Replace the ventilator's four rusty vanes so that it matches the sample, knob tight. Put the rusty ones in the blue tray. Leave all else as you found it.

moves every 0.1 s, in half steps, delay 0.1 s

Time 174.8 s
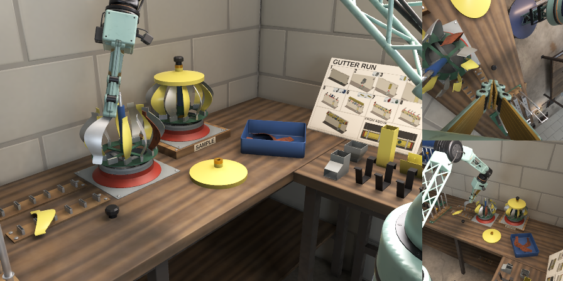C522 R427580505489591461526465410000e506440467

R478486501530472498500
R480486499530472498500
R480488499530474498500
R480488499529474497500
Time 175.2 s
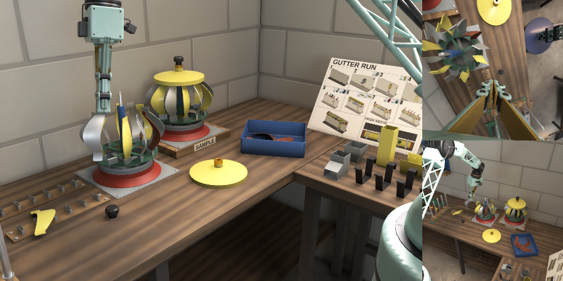C522 R423578506495597476542480411000e502435457

R482492505528474498500
R486496515525478497500
R496506537519484499500
R504516558513490501500
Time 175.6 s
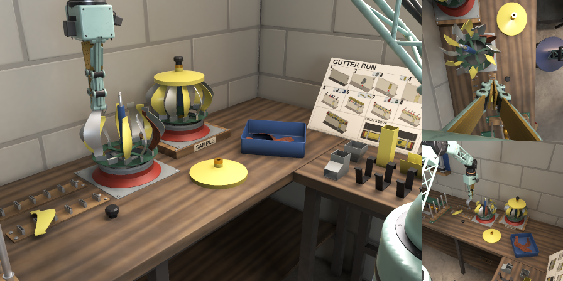C522 R420576507500600494557496418000e499432448

R513528581
R518530588
R514534566
R506532533503500500500
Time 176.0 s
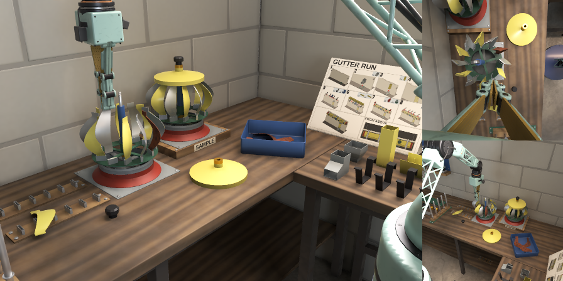C522 R422582524500600499561499420000e499437456

R503520508
hold
hold
hold
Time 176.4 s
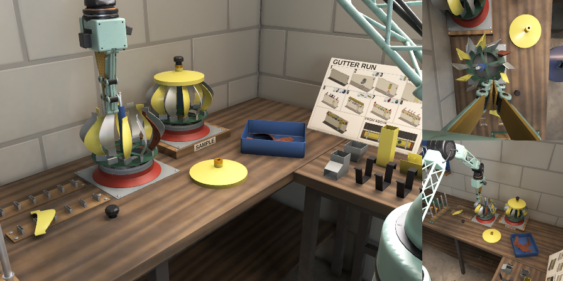C522 R423585526500600500561500421000e498440459

R499506498
R499512498
R497516500
R499514498
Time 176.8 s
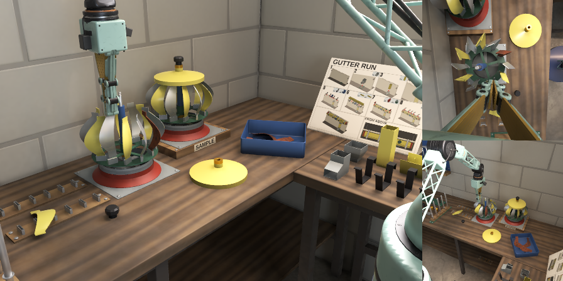C522 R423587526500600500561500421000e498440459

R500508500
hold
R500500500
hold
hold
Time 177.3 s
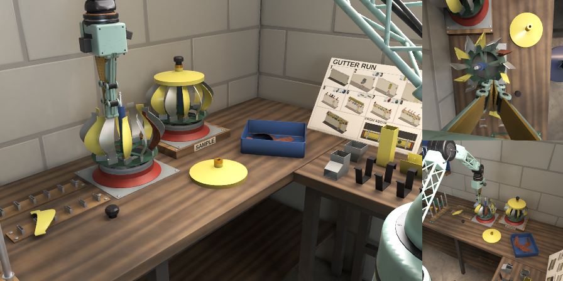C522 R423588526500600500561500421000e497441459

hold
R502506499501500502500
R502510496
R504514495504500502500
R502512496504500502500
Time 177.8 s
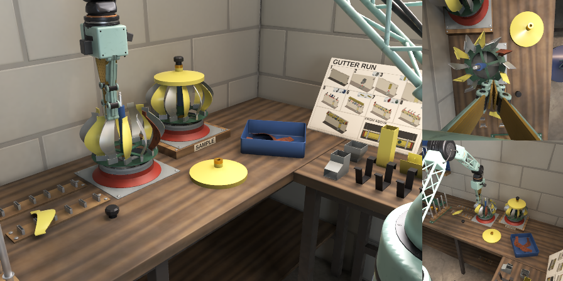C522 R423590525499600501561501421000e497440459

hold
R500502500500500500510
R502500499500500500508
R502500499
